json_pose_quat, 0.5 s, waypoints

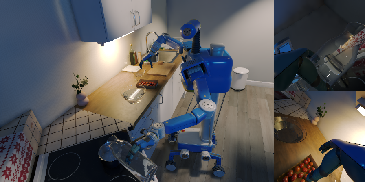R 483 -62 213, 0 0 -100, 99 17 0, 86, tips 15 -3 125, 21 97 126, 4 97 125. L 401 903 134, 42 70 -58, -15 -58 -80, 96, tips 15 14 122, 20 -98 125, 4 -96 126. Base. Camera 195 1391 825, 24 -83 -50, -97 -21 -11
{"right": {"position": [0.483, -0.062, 0.213], "rotation": [0.000, 0.645, 0.764, 0.000], "gripper": 0.086, "thumb": [0.015, -0.003, 0.125], "index": [0.021, 0.097, 0.126], "middle": [0.004, 0.097, 0.125]}, "left": {"position": [0.401, 0.903, 0.134], "rotation": [0.431, -0.873, 0.165, -0.158], "gripper": 0.096, "thumb": [0.015, 0.014, 0.122], "index": [0.020, -0.098, 0.125], "middle": [0.004, -0.096, 0.126]}, "base": [0.000, 0.000, 0.000]}

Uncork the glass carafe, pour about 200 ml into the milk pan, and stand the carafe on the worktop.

{"right": {"position": [0.482, -0.065, 0.214], "rotation": [-0.001, 0.645, 0.764, 0.002], "gripper": 0.085, "index": [0.021, 0.096, 0.126], "middle": [0.004, 0.098, 0.125]}, "left": {"position": [0.400, 0.900, 0.140], "rotation": [0.431, -0.873, 0.166, -0.156], "gripper": 0.081, "thumb": [0.015, -0.028, 0.126], "index": [0.020, -0.074, 0.127], "middle": [0.004, -0.080, 0.124]}}
